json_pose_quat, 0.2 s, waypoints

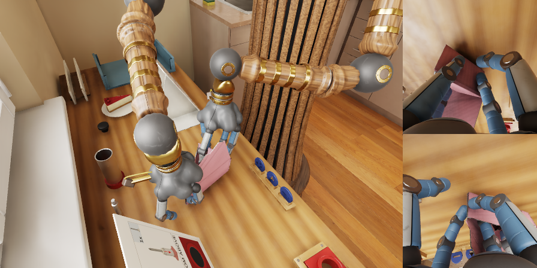R 756 -88 51, -17 4 -98, -98 13 18, 72, tips 0 -60 179, 9 0 175, -1 32 190, -14 0 178. L 576 -73 64, 19 -1 -98, -98 9 -19, 82, tips 0 30 179, 25 -1 189, -2 -72 178, -31 1 190. Base. Camera 1064 135 646, -64 -34 -69, -44 90 -4
{"right": {"position": [0.756, -0.088, 0.051], "rotation": [0.052, 0.655, -0.750, -0.071], "gripper": 0.072, "thumb": [0.000, -0.060, 0.179], "index": [0.009, 0.000, 0.175], "middle": [-0.001, 0.032, 0.190], "ring": [-0.014, 0.000, 0.178]}, "left": {"position": [0.576, -0.073, 0.064], "rotation": [0.067, -0.671, 0.736, -0.067], "gripper": 0.082, "thumb": [0.000, 0.030, 0.179], "index": [0.025, -0.001, 0.189], "middle": [-0.002, -0.072, 0.178], "ring": [-0.031, 0.001, 0.190]}, "base": [0.000, 0.000, 0.000]}

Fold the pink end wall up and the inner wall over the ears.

{"right": {"position": [0.755, -0.089, 0.050], "rotation": [0.053, 0.654, -0.751, -0.069], "index": [0.006, 0.003, 0.173], "middle": [-0.002, 0.032, 0.190], "ring": [-0.010, 0.002, 0.176]}, "left": {"position": [0.590, -0.073, 0.050], "rotation": [0.034, -0.672, 0.739, -0.034], "gripper": 0.081, "thumb": [0.000, 0.028, 0.177], "index": [0.025, -0.005, 0.189], "middle": [-0.003, -0.072, 0.178], "ring": [-0.031, -0.001, 0.190]}, "base": [0.000, 0.000, 0.001]}
